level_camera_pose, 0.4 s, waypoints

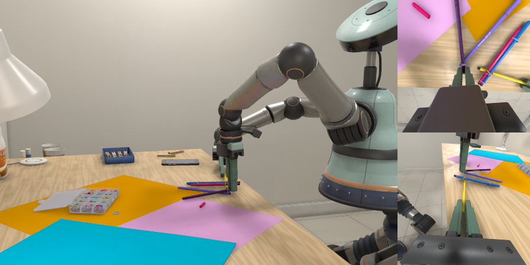R 89 404 1504, -1 39 -92, -100 1 2, 8. L 101 394 1318, 5 100 1, -40 1 92, 6. Camera 417, 0 17 98, 100 0 0
R522601626499539408400501502008 L525598579505600501460501592006

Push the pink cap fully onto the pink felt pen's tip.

R522601626499540408400501502000 L525599579505600501460501592000
